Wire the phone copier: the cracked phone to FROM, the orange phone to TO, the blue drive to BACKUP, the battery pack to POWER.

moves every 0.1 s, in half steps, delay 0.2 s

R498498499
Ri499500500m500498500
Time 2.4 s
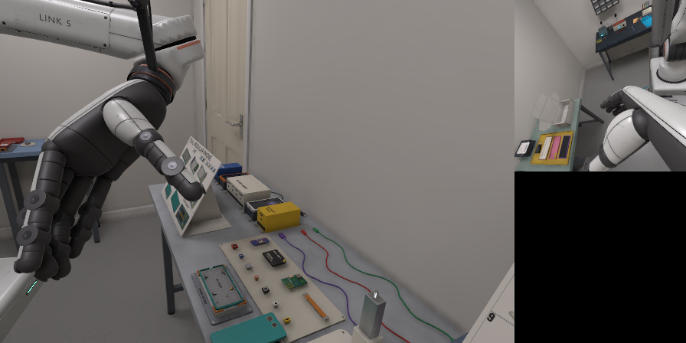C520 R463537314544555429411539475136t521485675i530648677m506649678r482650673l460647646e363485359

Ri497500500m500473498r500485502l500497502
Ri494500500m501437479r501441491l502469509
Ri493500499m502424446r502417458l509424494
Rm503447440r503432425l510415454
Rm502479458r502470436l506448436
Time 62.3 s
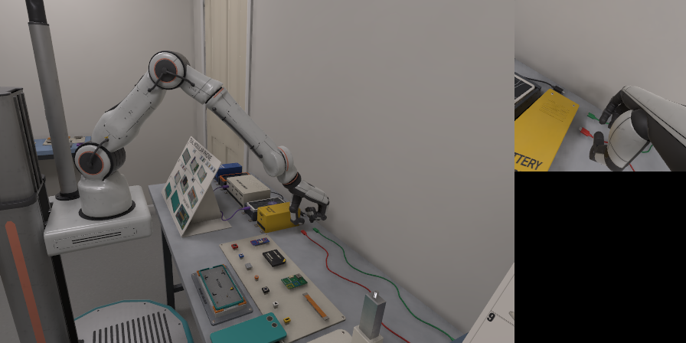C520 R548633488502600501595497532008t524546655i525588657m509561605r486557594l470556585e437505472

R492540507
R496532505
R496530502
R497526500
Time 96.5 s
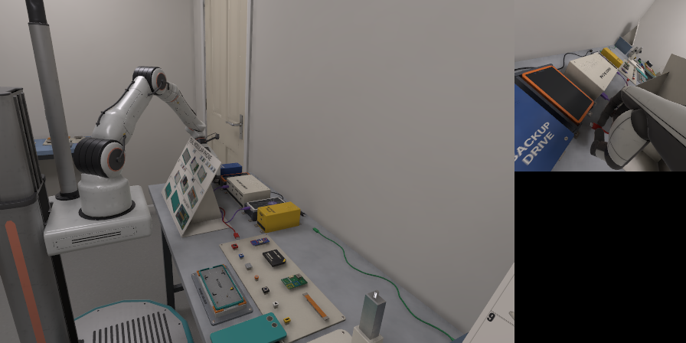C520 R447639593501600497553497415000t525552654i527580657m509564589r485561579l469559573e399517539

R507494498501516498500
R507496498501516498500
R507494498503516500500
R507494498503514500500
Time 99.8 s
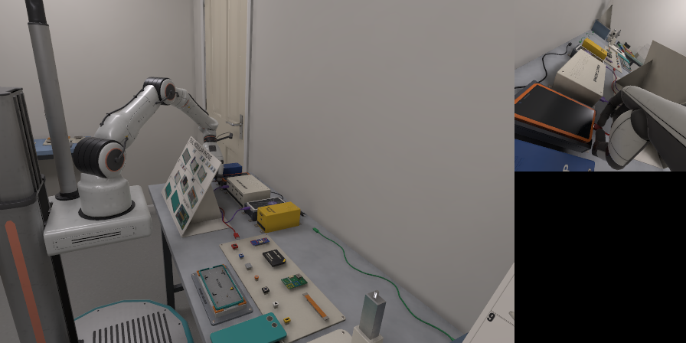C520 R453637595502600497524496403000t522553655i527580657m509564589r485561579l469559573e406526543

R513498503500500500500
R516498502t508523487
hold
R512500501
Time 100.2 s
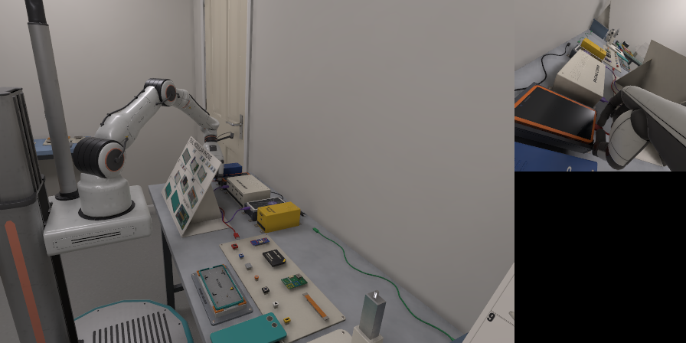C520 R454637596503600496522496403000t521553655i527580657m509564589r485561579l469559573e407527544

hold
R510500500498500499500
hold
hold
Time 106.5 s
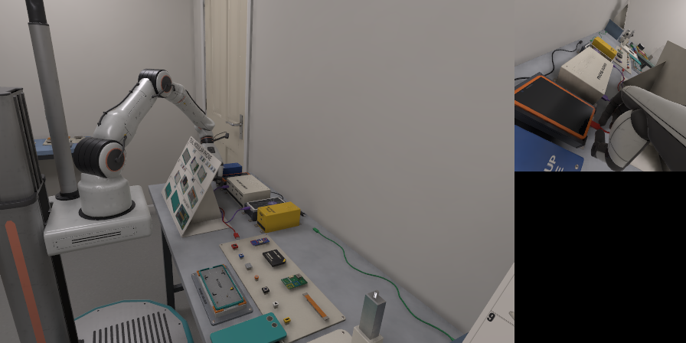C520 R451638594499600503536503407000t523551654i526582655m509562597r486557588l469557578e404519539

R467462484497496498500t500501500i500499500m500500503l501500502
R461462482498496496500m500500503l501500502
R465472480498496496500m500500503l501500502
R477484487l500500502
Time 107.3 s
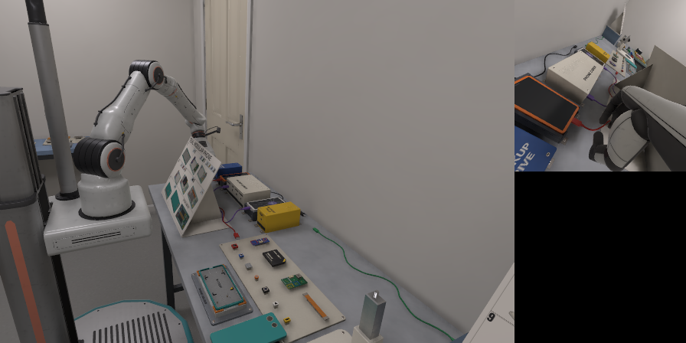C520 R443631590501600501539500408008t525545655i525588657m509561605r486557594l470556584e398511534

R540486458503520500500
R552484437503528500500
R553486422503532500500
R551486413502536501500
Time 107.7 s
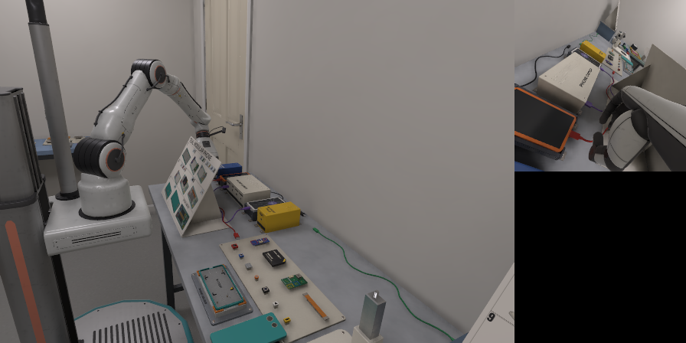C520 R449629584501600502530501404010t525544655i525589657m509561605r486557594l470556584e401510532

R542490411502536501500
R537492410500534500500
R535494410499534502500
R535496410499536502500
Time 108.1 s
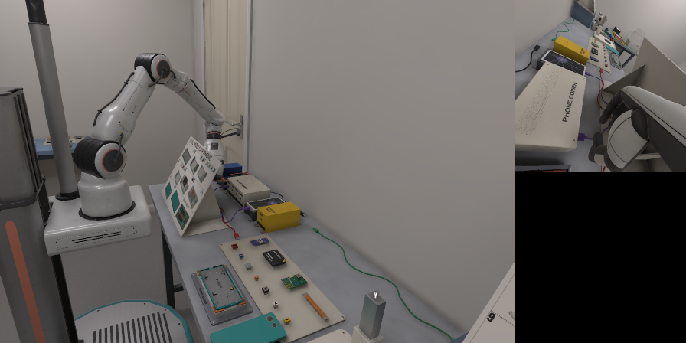C520 R459627566501600503503503400011t525543655i525589657m509561605r486557594l470556584e408505524

R532496413499536502500
R529496414499534502500
R531498412497534500500
R531498415497536500500
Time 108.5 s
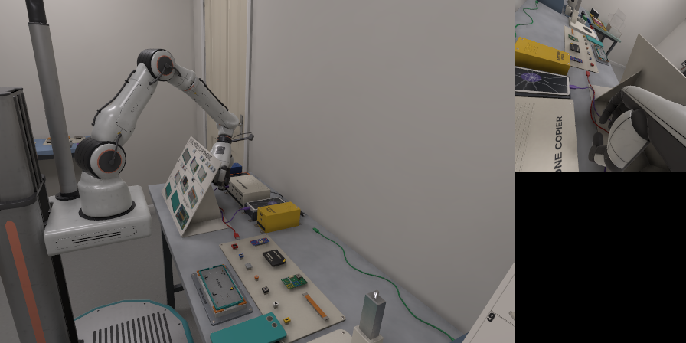C520 R467626547501600503476504403011t525543655i525589657m509561605r486557594l470556584e414502515

R528498418499536502500
R530496419499536502500
R528496423499536502500
R524500427497534500500
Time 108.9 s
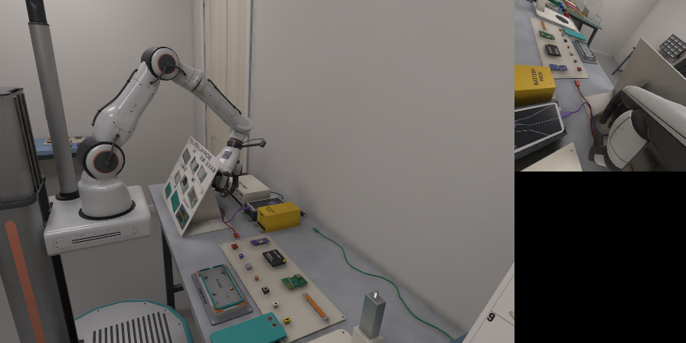C520 R474626529501600503451503413011t525543655i525589657m509561605r486557594l470556584e419501507

R521504430497534500500
R519508431499534502500
R516510431498534503500
R511514427498534503500
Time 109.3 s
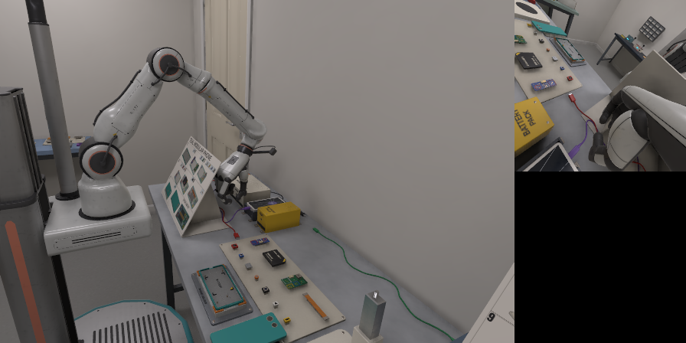C520 R479627513500600502429502429011t525543655i525589657m509561605r486557594l470556584e425501499

R510516426496534502500
R508518425496534502500
R506516431496530502500
R503512444497524500500
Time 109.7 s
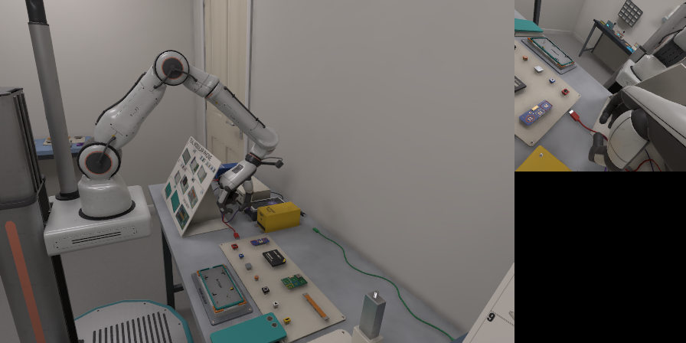C520 R482630499498600500415499448011t525543655i525589657m509561605r486557594l470556584e432504492

R501510460499518502500
R500504477499510502500
R501500493
hold
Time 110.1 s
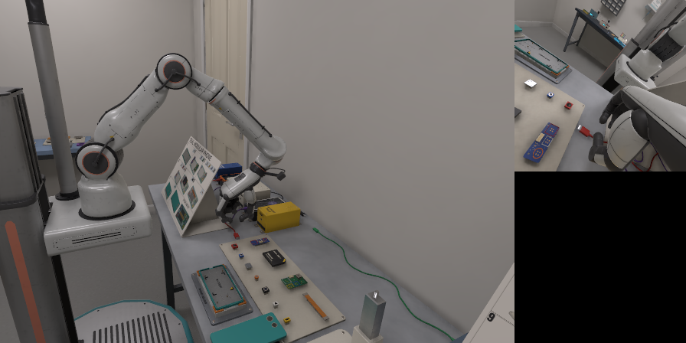C520 R483633486496600499406496466011t525543655i525589657m509561605r486557594l470556584e436506485

hold
hold
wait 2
R497500500
hold
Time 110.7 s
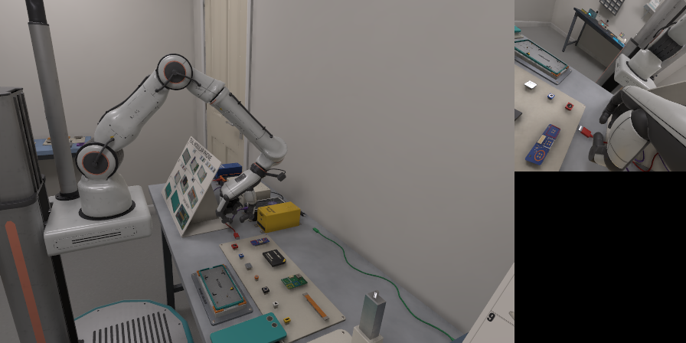C520 R483633486496600499406496467011t525543655i525589657m509561605r486557594l470556584e437506485

hold
hold
R501516496500504500500
R501532493501506498500
R499538492501506498500
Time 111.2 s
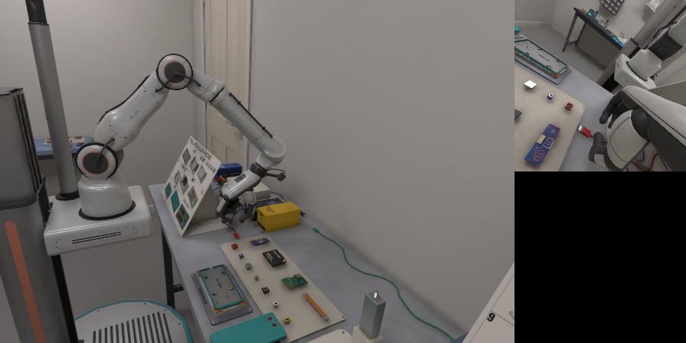C520 R483633486496600499406496467011t525543655i525589657m509561605r486557594l470556584e437506485

R498532493
R500528497
R498526499
R498522499
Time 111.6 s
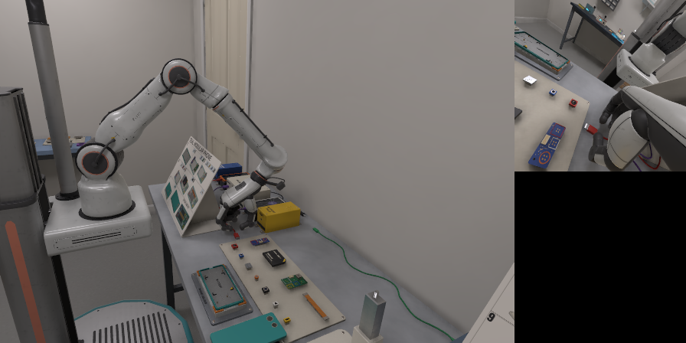C520 R484641485497600499405497470011t525543655i525589657m509561605r486557594l470556584e441509485

R498520499
R498512499
hold
R498506499500502500500
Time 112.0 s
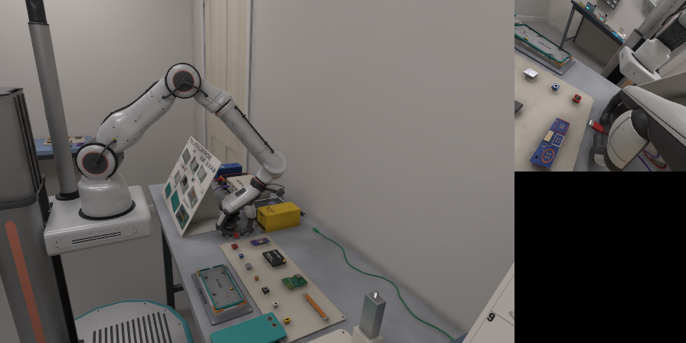C520 R484646485497600499405497470010t525544654i525589656m509561605r486557594l470556584e443512485

hold
hold
Rt500503501i500498501
Rt500505501i500496501
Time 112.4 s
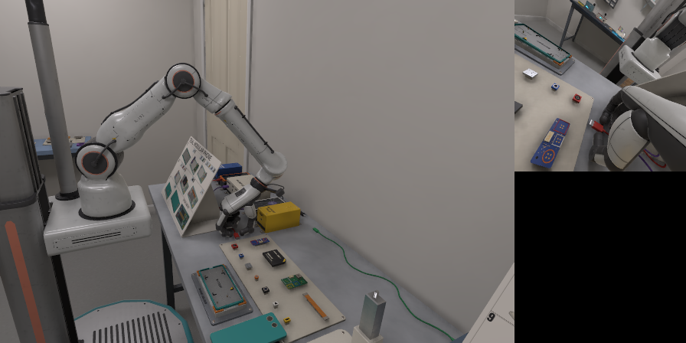C520 R484646485497600499404497471010t524544654i525589656m509561605r486557594l470556584e443512485

hold
Rt500503500i500496500
Rt500502500i500496501
Ri500496501
Rt500499500i500499500
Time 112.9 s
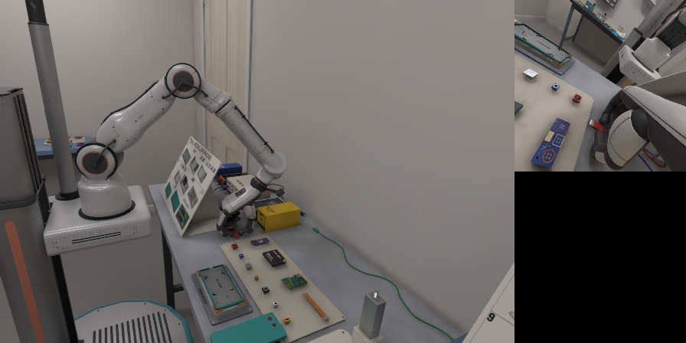C520 R484646485497600499404497471003t524549654i525585656m509561605r486557594l470556584e443512485

Rt501504498i501496498m500501497r500500497l501500498
Rt501508496i501493496m500499495r500500496l501501496
Rt501510496i501491496m500500495r500500496
Rt501510497i501491497m500500495r500500496l501501496
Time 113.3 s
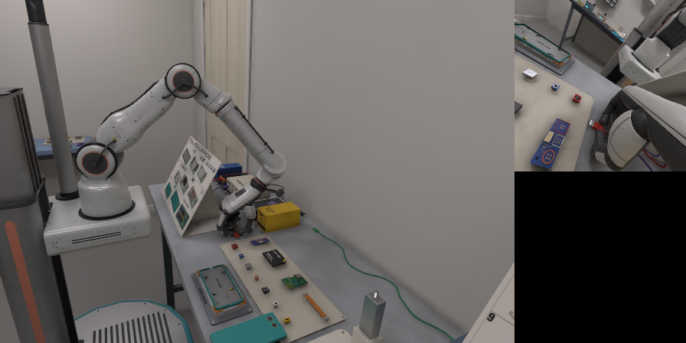C520 R484646485497600499404497471002t524549654i526583655m509562604r486557594l470556584e443512485

Rm500500495r500500496l501501497
Rm500500496r500500496l500501497
Ri502490496m500500496r500501496l500500497
Rm500500496r500501496l500501497
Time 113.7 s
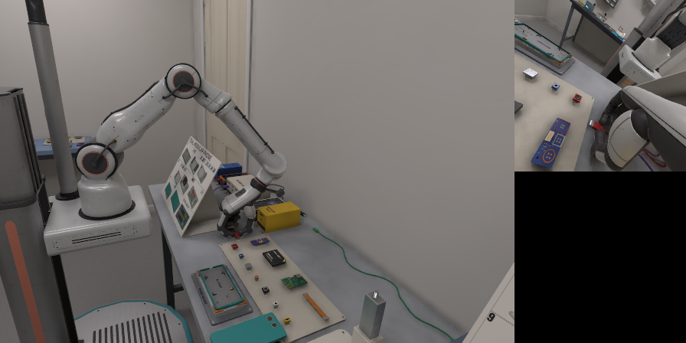C520 R484646485497600499404497471001t524550653i526582655m509562597r486557588l470557578e443512485

R497498500m500500496r499501496l500501497
R497492500
R498486499t501510496m500501497r499501497l500501498
R498482499
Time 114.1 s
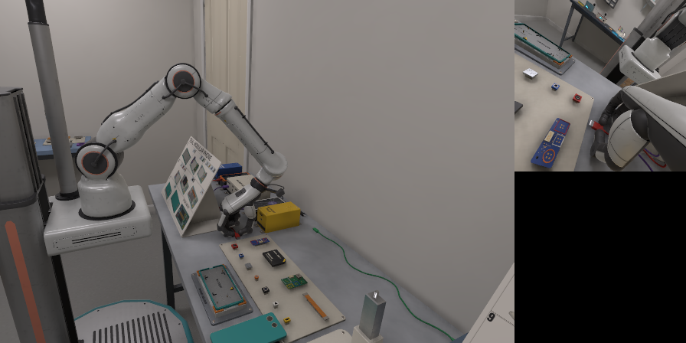C520 R484646485497600499404497471000t524550654i526582656m509561592r486558583l470558575e443512485

R498480499m500502498r500502498
R498478499
R498476499
R498476499
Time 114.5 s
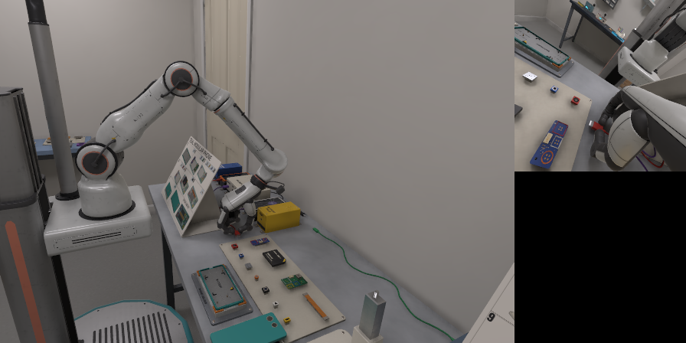C520 R484643485497600499404497471001t524550654i526582656m509563589r486559580l469559573e442510485

R498484499
R497494500
hold
hold
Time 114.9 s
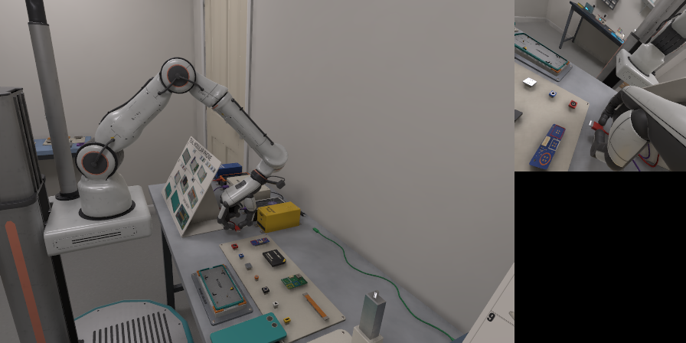C520 R484639485497600499404497471001t524550654i526582656m509564589r486560580l469559573e439508484

R500488513500490500500
R502476527500478500500
R502466540501470498500
R500464546501468498500
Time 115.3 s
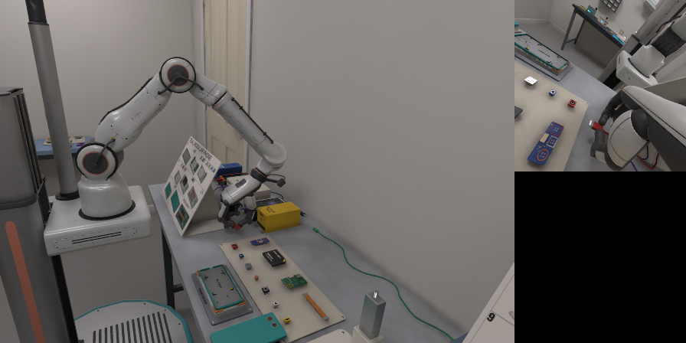C520 R484637487497600499406497466001t524550654i526582656m509564589r486560580l469559573e439508485

R497466549498466499500
R497470553498466499500
R494478556500466500500
R491482557500464500500
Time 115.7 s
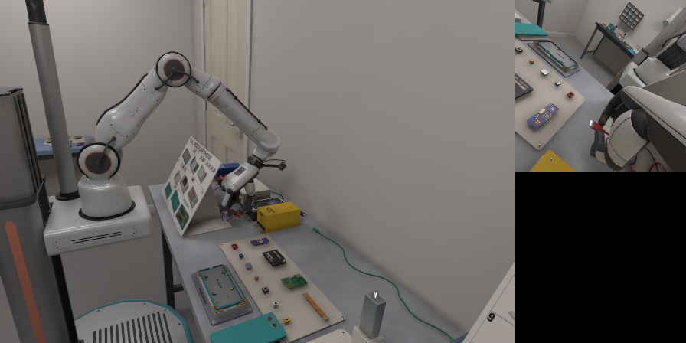C520 R484630497498600499418498443001t524550654i526582656m509564589r486560580l469559573e433505491

R489488560501464498500
R486492560501464498500
R484496559501466498500
R484496559501466498500
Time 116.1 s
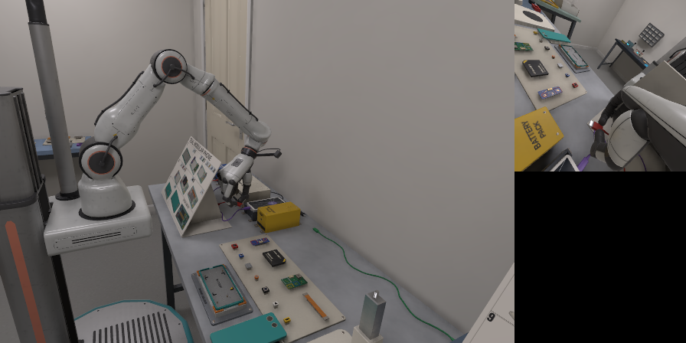C520 R482627510499600499436498423001t524550654i526582656m509564589r486560580l469559573e428503498

R483496558503464500500
R481498556502466501500
R480500558501466498500
R478502557501466498500
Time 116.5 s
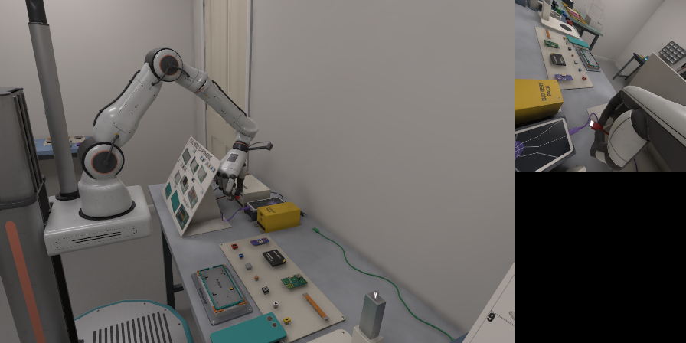C520 R479626523500600499459499409001t524550654i526582656m509564589r486560580l469559573e423502505

R477502556503466500500
R477502556503464500500
R475502554503464500500
R475504554503464500500
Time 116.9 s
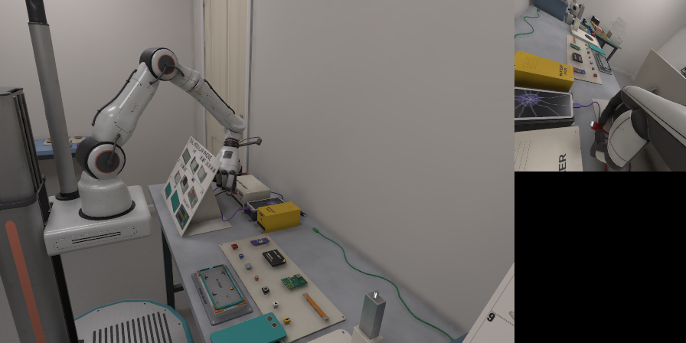C520 R475627534500600499481499402001t524550654i526582656m509564589r486560580l469559573e417501510

R477508553503466500500
R474510553502466501500t502510496r500501499
R473512550500464500500
R475514549501466498500
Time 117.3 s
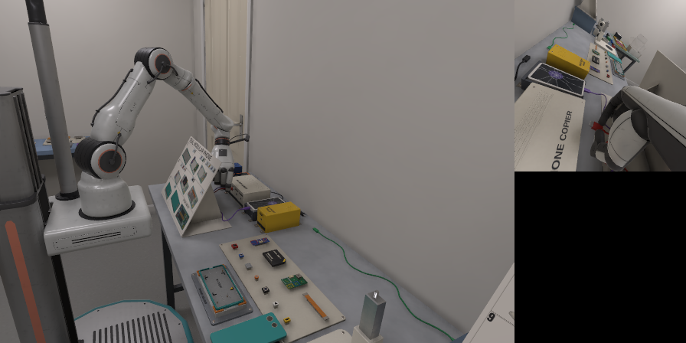C520 R470628547500600500509500400001t524550654i526582656m509564589r486560580l469559573e412501515

R481516541503472500500
R488518529503480500500
R496524515502490501500
R503528505502496501500
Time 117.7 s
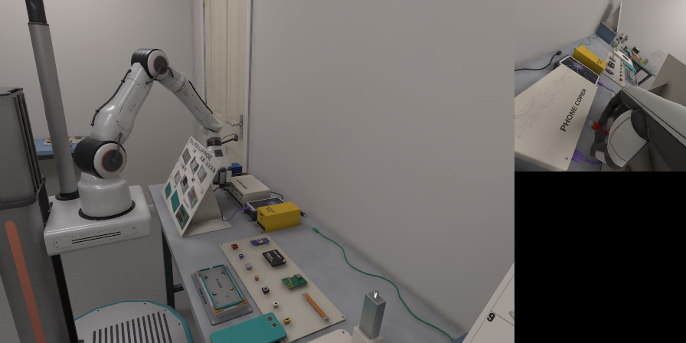C520 R465632558500600500533500406001t525550654i526582656m509564589r486561579l469559573e407502519

R504520501
hold
hold
hold
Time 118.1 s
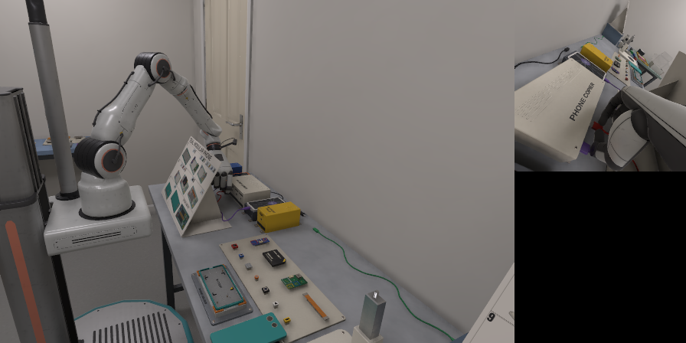C520 R465638560500600501538501408001t525550654i526582656m509564589r486561579l469559573e408505522

hold
hold
R500498497
R501498496
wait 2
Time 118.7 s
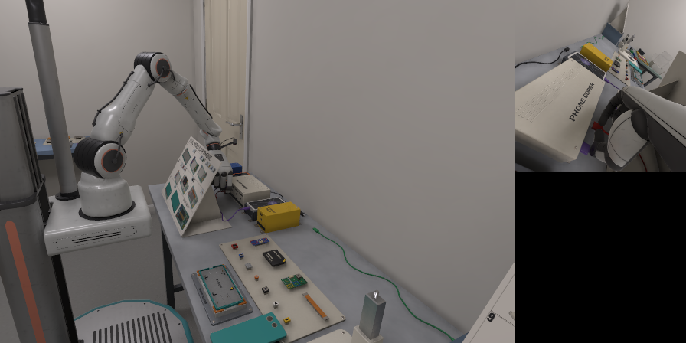C520 R465637560500600501538501407001t525550654i526582656m509564589r486561579l469559573e408505522

hold
R500496500504502501500
R504496501506502502500
R504498501504502501500
R504498501
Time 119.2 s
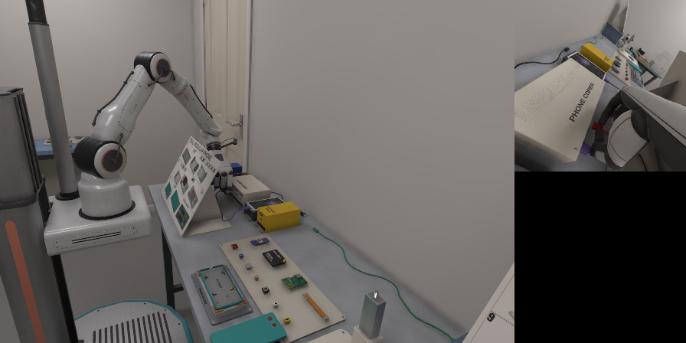C520 R465637560499600502537502407001t525550654i526582656m509564589r486561579l469559573e408504522

R504498501
R507498501
R507498501
R507498501
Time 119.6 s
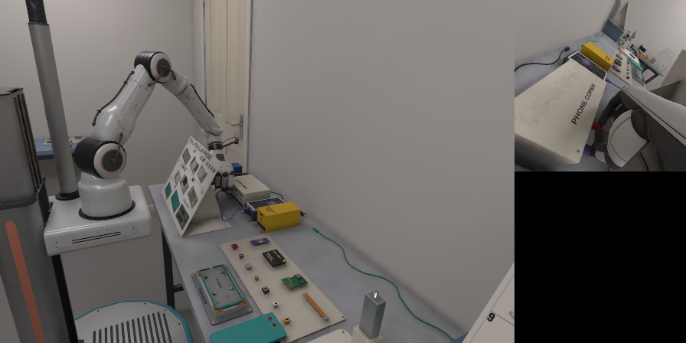C520 R466637561499600504536504407001t525550654i526582656m509564589r486561579l469559573e409504521

hold
hold
hold
hold
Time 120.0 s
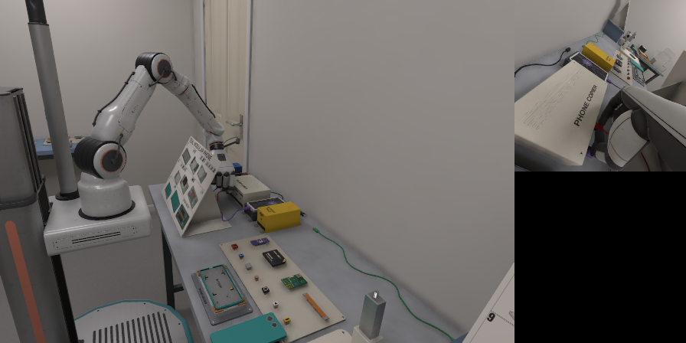C520 R467637562499600504536504407001t524550654i526582656m509564589r486561579l469559573e410505522

Rt504516492i503485491m500500501r499500500
Rt505521489i504480488
hold
Rt504523489i504479488r500501500
R503498500500502500500
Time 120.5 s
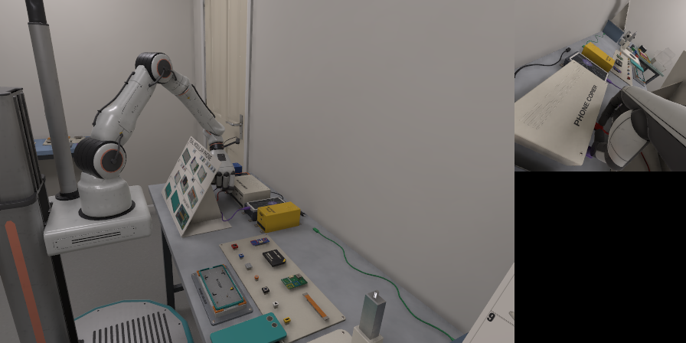C520 R467637562499600504536504407001t525550654i526582656m509564589r485560580l469559573e410505522

R504498501500504500500
R506498502502504501500
R508498503502504501500i504477486m500500499
R509498505501506498500
